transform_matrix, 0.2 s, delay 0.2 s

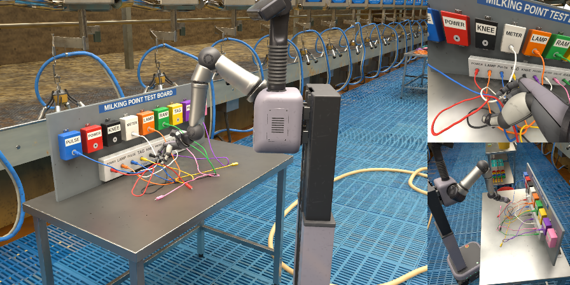R 512 -162 935, 50 35 -79, 58 -81 1, 28, tips 13 11 105, 13 68 105, 5 36 62, -8 34 56. Base. Camera 120 1473 1530, 10 -95 -30, -100 -10 0
matrix: 0.638 0.581 0.505 0.512 0.460 -0.814 0.354 -0.162 0.617 0.006 -0.787 0.935; gripper: 0.028; thumb: 0.013 0.011 0.105; index: 0.013 0.068 0.105; middle: 0.005 0.036 0.062; ring: -0.008 0.034 0.056
base: 0.000 0.000 0.000

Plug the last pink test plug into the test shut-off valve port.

matrix: 0.524 0.742 0.418 0.476 0.577 -0.670 0.467 -0.102 0.627 -0.004 -0.779 0.855; gripper: 0.029; index: 0.013 0.068 0.106; middle: 0.005 0.036 0.063; ring: -0.009 0.034 0.056
